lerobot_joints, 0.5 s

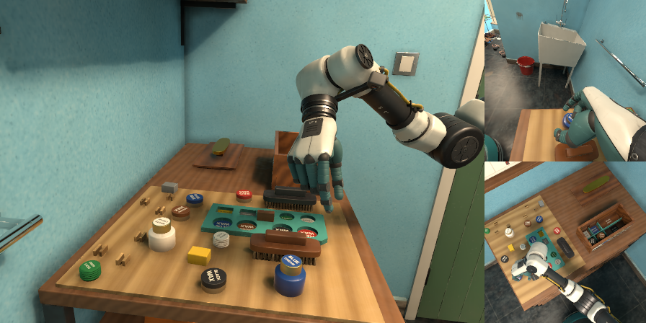R joints 43 13 81 49 -100 -18, 574 -202 168, -22 27 -94, 80 60 -1, 24, tips 15 19 125, 16 75 126, 6 43 74, -10 40 66, -21 39 59. Torso joints 385. Base. Camera 904 206 395, -35 -88 -32, -93 36 5
{"j1.pos": 43.0, "j2.pos": 13.5, "j3.pos": 81.1, "j4.pos": 48.8, "j5.pos": -100.2, "j6.pos": -18.1, "grip.pos": 25, "thumb_x.pos": 15.4, "thumb_y.pos": 19.5, "thumb_z.pos": 124.5, "index_x.pos": 15.5, "index_y.pos": 74.7, "index_z.pos": 125.8, "middle_x.pos": 5.9, "middle_y.pos": 43.3, "middle_z.pos": 74.2, "ring_x.pos": -9.8, "ring_y.pos": 40.5, "ring_z.pos": 65.7, "little_x.pos": -21.0, "little_y.pos": 39.0, "little_z.pos": 59.5, "t1.pos": 384.9, "forward.pos": 0.0, "left.pos": 0.0, "turn_left.pos": 0.0}

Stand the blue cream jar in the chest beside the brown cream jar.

{"j1.pos": 44.6, "j2.pos": 6.6, "j3.pos": 75.2, "j4.pos": 31.2, "j5.pos": -90.8, "j6.pos": -26.9, "grip.pos": 35, "thumb_x.pos": 15.4, "thumb_y.pos": 13.5, "thumb_z.pos": 124.5, "index_x.pos": 15.5, "index_y.pos": 80.7, "index_z.pos": 125.8, "middle_x.pos": 5.7, "middle_y.pos": 43.5, "middle_z.pos": 73.7, "ring_x.pos": -9.8, "ring_y.pos": 40.5, "ring_z.pos": 65.8, "little_x.pos": -21.5, "little_y.pos": 39.1, "little_z.pos": 59.0, "t1.pos": 384.9, "forward.pos": -0.1, "left.pos": 0.0, "turn_left.pos": 0.0}
